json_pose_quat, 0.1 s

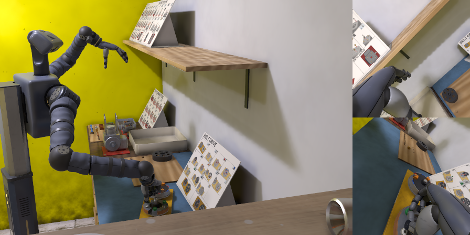R 294 -519 849, 3 4 -100, 70 71 5, 0, tips 18 36 106, 19 53 108, 6 44 74, -10 40 66, -21 39 60. L 470 71 1373, 25 -6 -97, -85 46 -24, 96, tips 15 12 123, 21 -106 124, 4 -106 125, -13 -107 122, -28 -104 102. Camera -460 -1789 1609, 56 79 -26, 81 -58 -1
{"right": {"position": [0.294, -0.519, 0.849], "rotation": [0.005, 0.381, 0.924, 0.022], "gripper": 0.000, "thumb": [0.018, 0.036, 0.106], "index": [0.019, 0.053, 0.108], "middle": [0.006, 0.044, 0.074], "ring": [-0.010, 0.040, 0.066], "little": [-0.021, 0.039, 0.060]}, "left": {"position": [0.470, 0.071, 1.373], "rotation": [0.092, -0.512, 0.850, -0.088], "gripper": 0.096, "thumb": [0.015, 0.012, 0.123], "index": [0.021, -0.106, 0.124], "middle": [0.004, -0.106, 0.125], "ring": [-0.013, -0.107, 0.122], "little": [-0.028, -0.104, 0.102]}}

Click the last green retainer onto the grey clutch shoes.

{"right": {"gripper": 0.001, "thumb": [0.018, 0.039, 0.106], "index": [0.019, 0.051, 0.108], "ring": [-0.010, 0.041, 0.066]}}
